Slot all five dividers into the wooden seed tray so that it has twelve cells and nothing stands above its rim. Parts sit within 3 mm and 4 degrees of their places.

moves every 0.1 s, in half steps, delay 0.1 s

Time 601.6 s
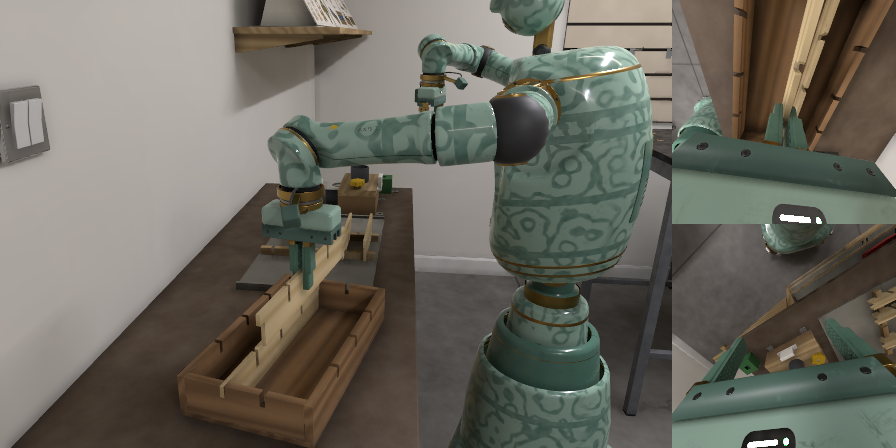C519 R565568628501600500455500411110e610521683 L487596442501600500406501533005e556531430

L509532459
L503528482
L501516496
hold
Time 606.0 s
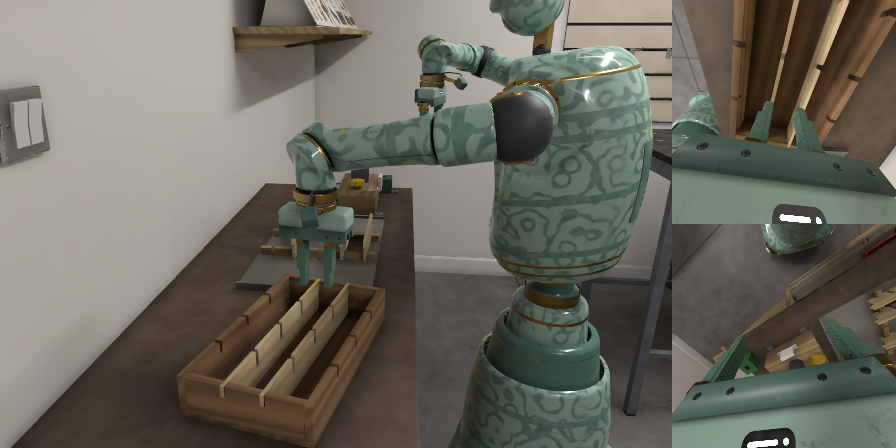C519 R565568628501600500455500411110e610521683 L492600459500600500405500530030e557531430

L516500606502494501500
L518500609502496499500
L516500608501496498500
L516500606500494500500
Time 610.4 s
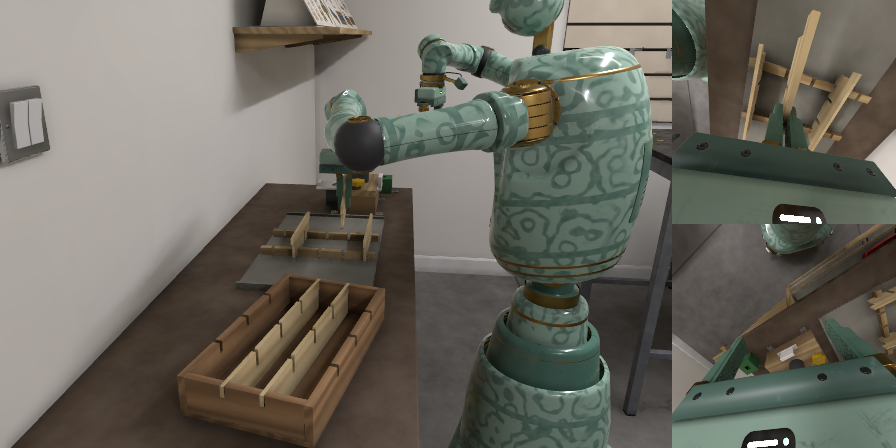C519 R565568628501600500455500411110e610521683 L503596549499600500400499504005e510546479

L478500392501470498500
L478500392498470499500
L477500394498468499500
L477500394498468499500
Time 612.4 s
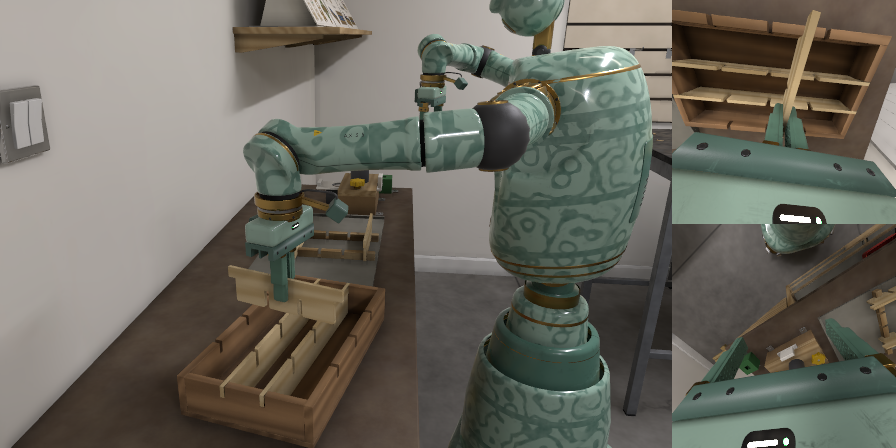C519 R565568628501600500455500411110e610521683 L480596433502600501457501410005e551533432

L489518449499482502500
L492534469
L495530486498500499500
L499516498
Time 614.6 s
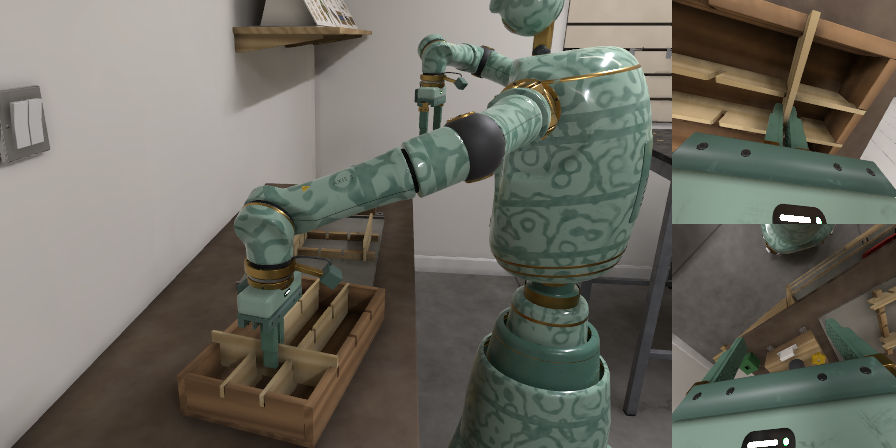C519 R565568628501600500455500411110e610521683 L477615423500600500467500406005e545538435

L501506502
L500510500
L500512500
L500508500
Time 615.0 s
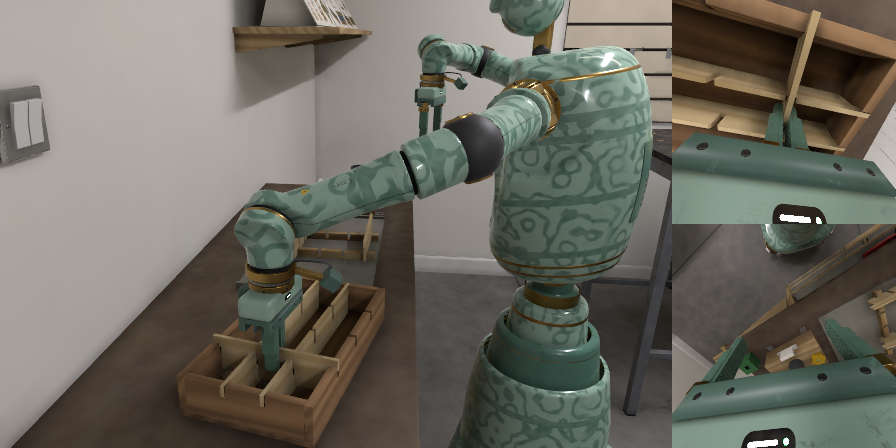C519 R565568628501600500455500411110e610521683 L477617423500600500467500406005e544539436

hold
hold
hold
L500502500
L500506500500500500525
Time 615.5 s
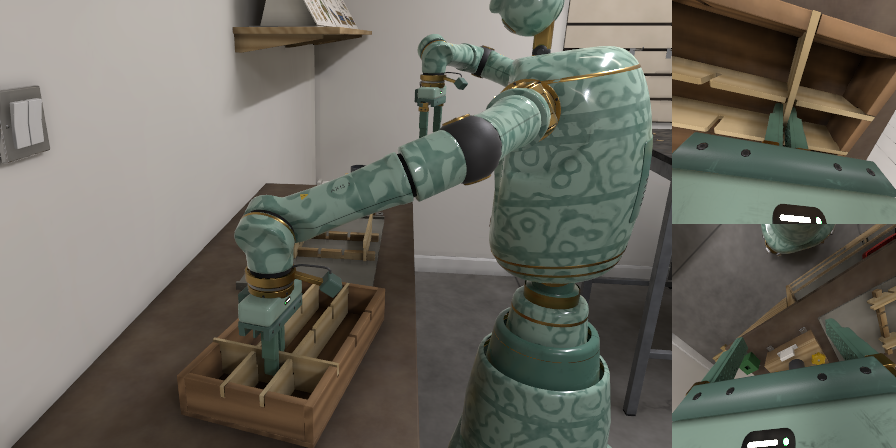C519 R565568628501600500455500411110e610521683 L477619423500600500467500406005e544539436

hold
hold
L502500501
hold
hold
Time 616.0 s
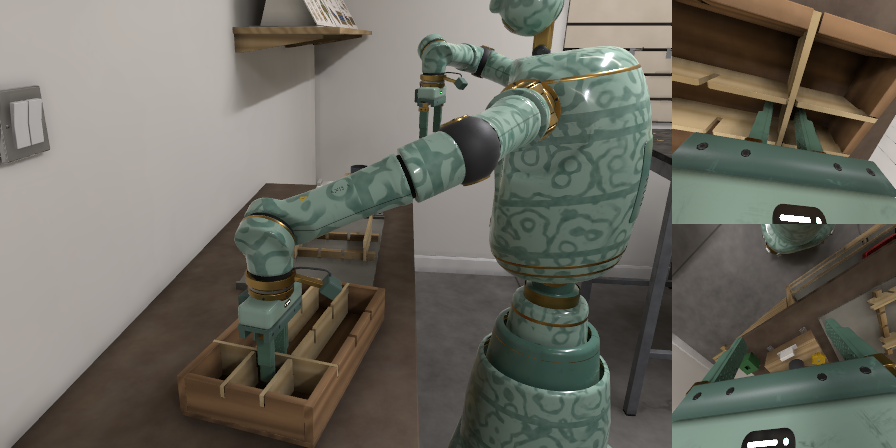C519 R565568628501600500455500411110e610521683 L477620423500600500467500406030e543539436

hold
L501468498
L501434502
L502416517
L503418536500504500500
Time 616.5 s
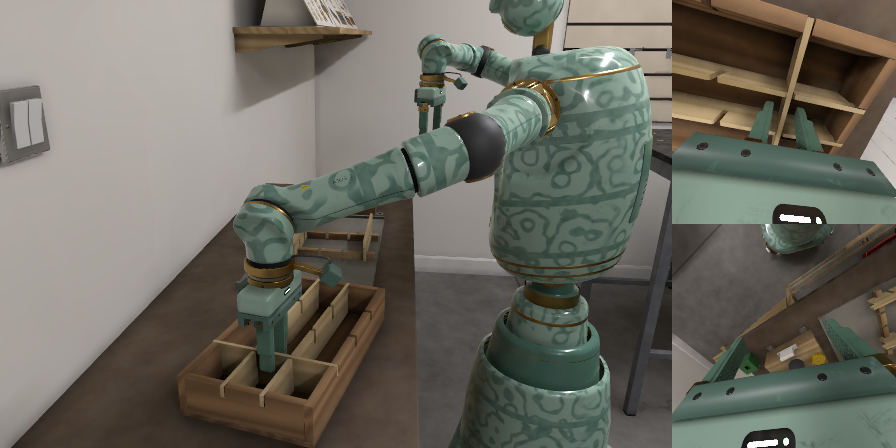C519 R565568628501600500455500411110e610521683 L477613423500600500467500406030e545537435

L503444559500516500500
L502474577501528498500
L501492596501532498500
L502500606500532500500
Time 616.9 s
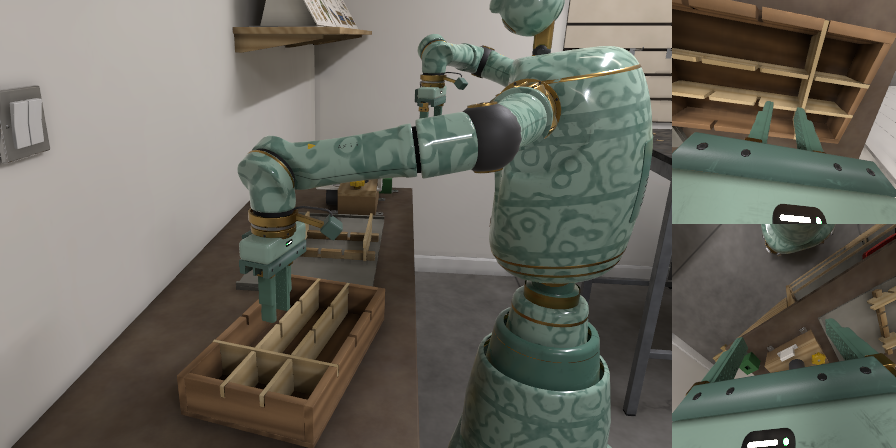C519 R565568628501600500455500411110e610521683 L477600435500600500457500410030e549534433

L503500611500532500500
L502500613502532499500
L502500613502532499500
L503500611500532500500
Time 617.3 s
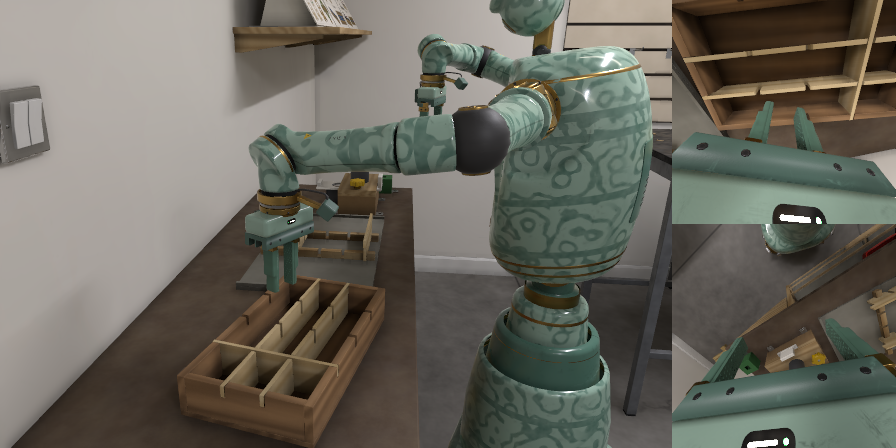C519 R565568628501600500455500411110e610521683 L477600458500600499436500423030e545536435

L505500611500532500500e458514526
L503498611500530500500e456514533
L503498611502530501500e452512539
L504502613502532499500
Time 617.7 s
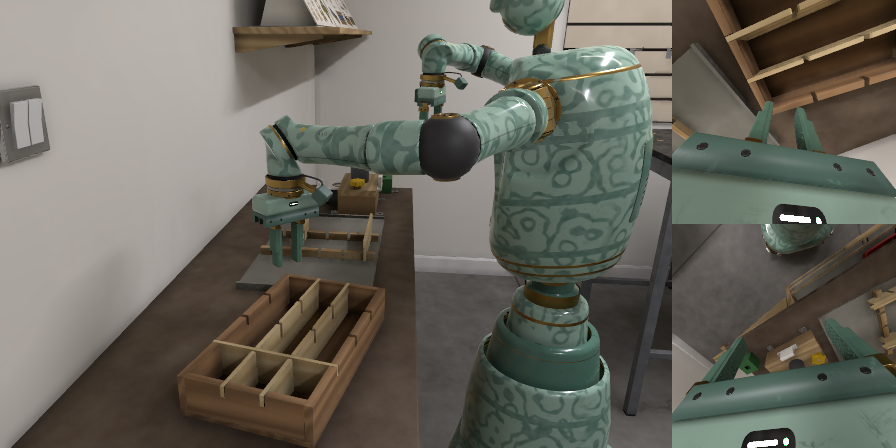C519 R565568628501600500455500411110e610521683 L477600483500600499420499440030e536539441

L503498609500532500500
L503498609500532500500
L503498611502530501500
L503500611502530501500
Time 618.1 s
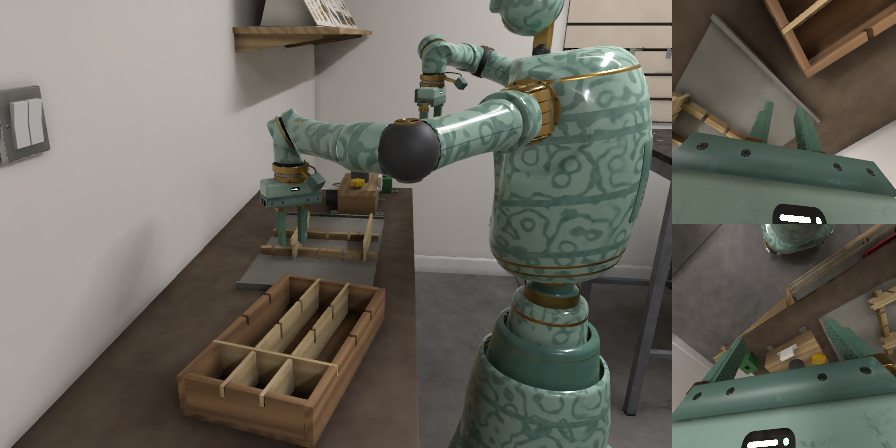C519 R565568628501600500455500411110e610521683 L478600507500600499408500462030e524543452

L505500611500532500500
L503498609500532500500
L503498609500530500500
L505500609502530501500
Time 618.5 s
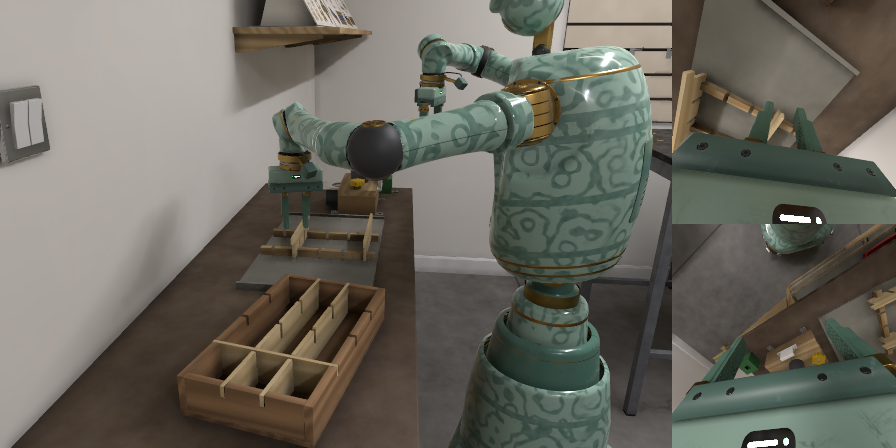C519 R565568628501600500455500411110e610521683 L478600531500600499401500485030e514546469

L505500611502532501500
L503500602501530502500
L502512575499522502500
L501522542499512502500
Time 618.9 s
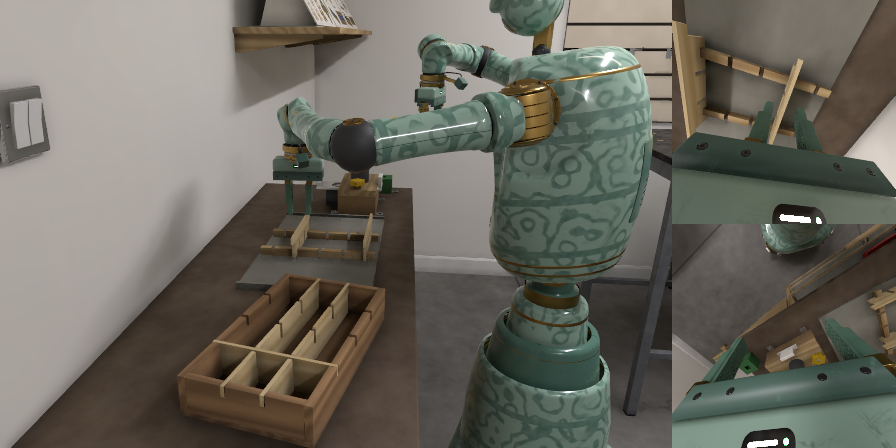C519 R565568628501600500455500411110e610521683 L478601555500600499400500508030e507548490

L502520517
L501508504502500501500
L501502498
hold
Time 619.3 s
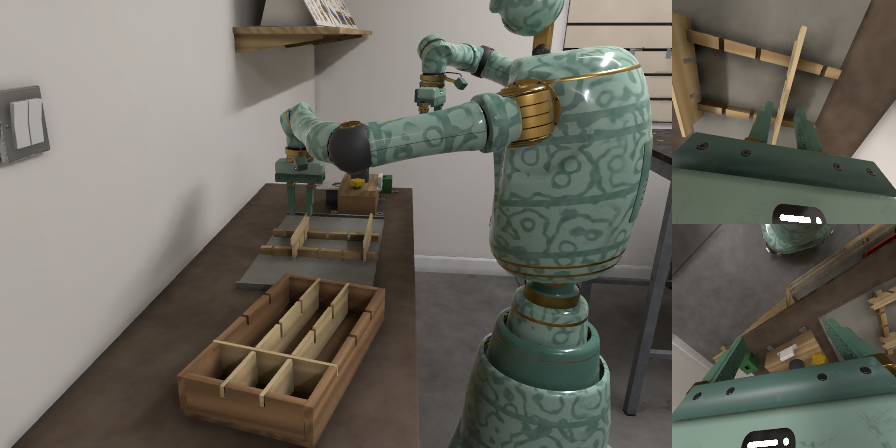C519 R565568628501600500455500411110e610521683 L478604561500600499401500514030e507550495

hold
hold
L500518500
L499536502501502498500
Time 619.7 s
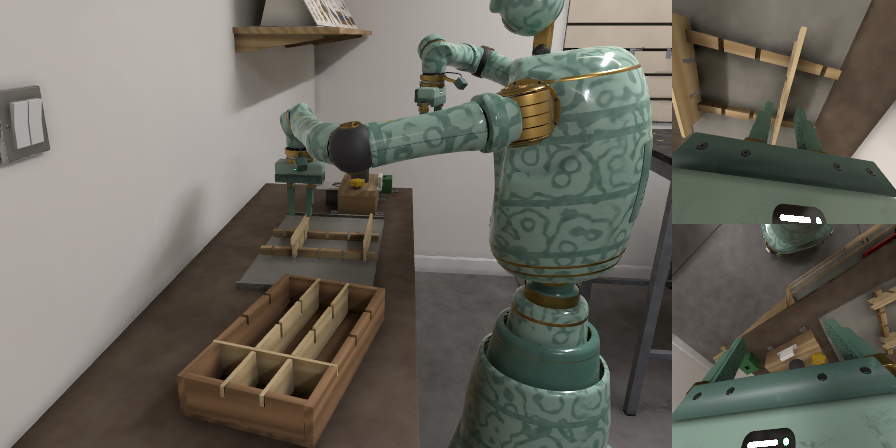C519 R565568628501600500455500411110e610521683 L478605561499600500401499514030e507550495

L500544500
L500546500
L500540500
L502532501
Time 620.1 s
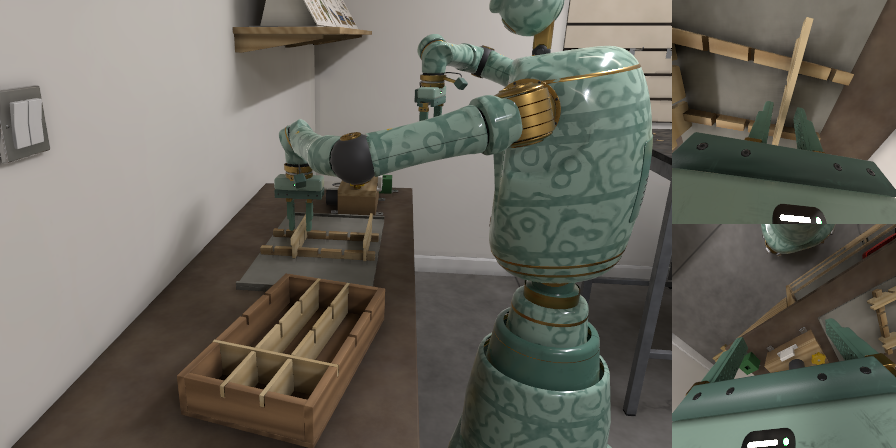C519 R565568628501600500455500411110e610521683 L478615561501600499401501514030e508555496

L502518499
hold
hold
L500498500500500500470
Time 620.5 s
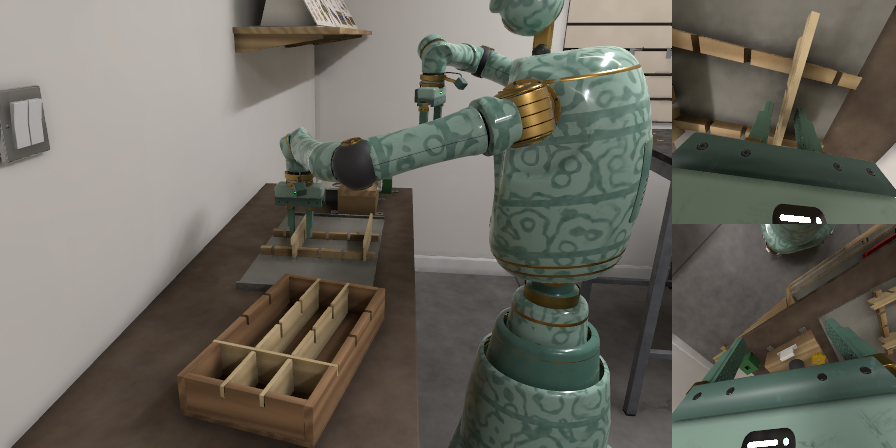C519 R565568628501600500455500411110e610521683 L478618561500600500401500514030e509558496

hold
hold
hold
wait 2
L502470501
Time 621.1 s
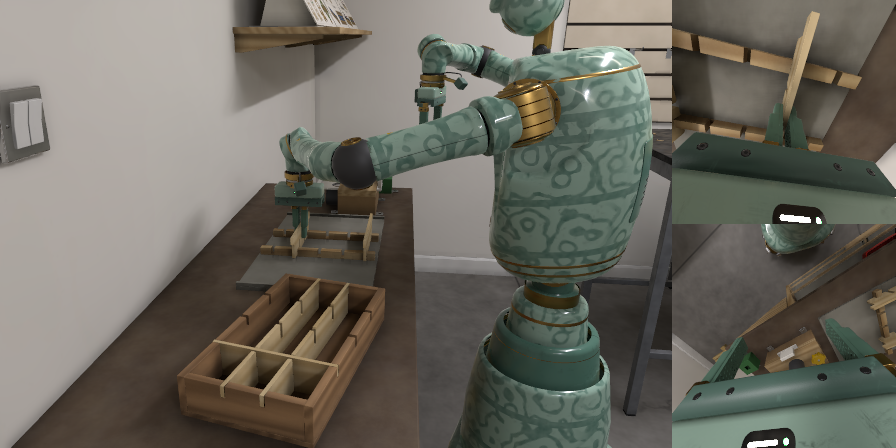C519 R565568628501600500455500411110e610521683 L478618561500600500401501515005e509558496

L502440499
L502418494
L501410488500498500500
L500426469500492500500
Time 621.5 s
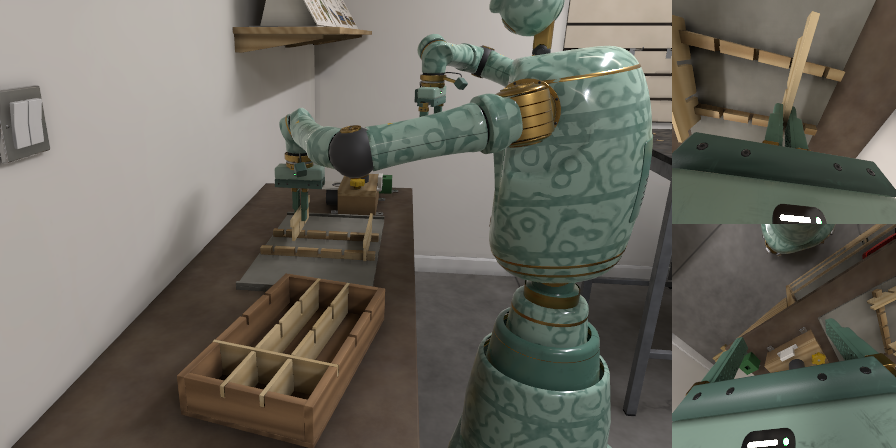C519 R565568628501600500455500411110e610521683 L478605561500600500401500514005e507552495

L502452447500484500500
L504476424501474498500
L503490407499468498500
L505498400499466498500
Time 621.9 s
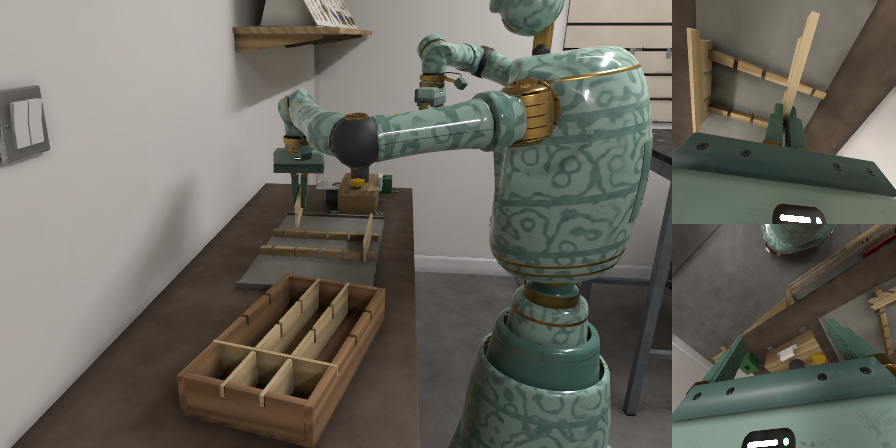C519 R565568628501600500455500411110e610521683 L479596548500600501400500499005e508545484

L504500395498464499500
L504500393500464500500
L504500393501466498500
L505500391499466498500
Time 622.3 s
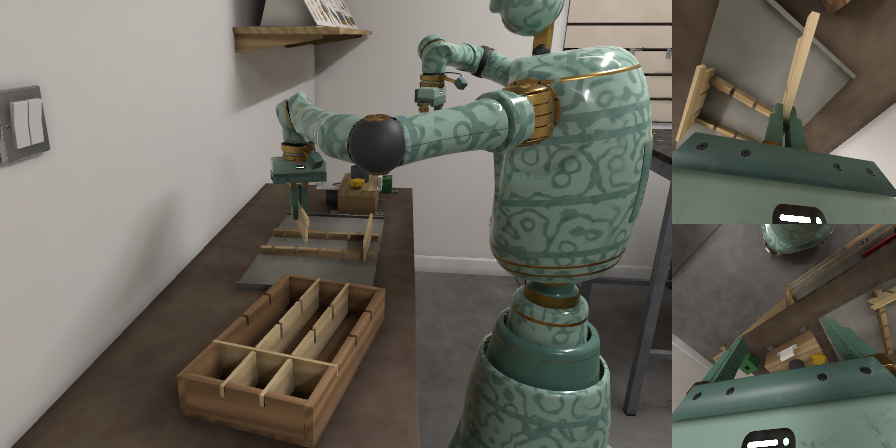C519 R565568628501600500455500411110e610521683 L480595525500600501404500473005e515543465

L504500393498464499500
L504500395500464500500
L506500396500466500500
L506500396498466499500
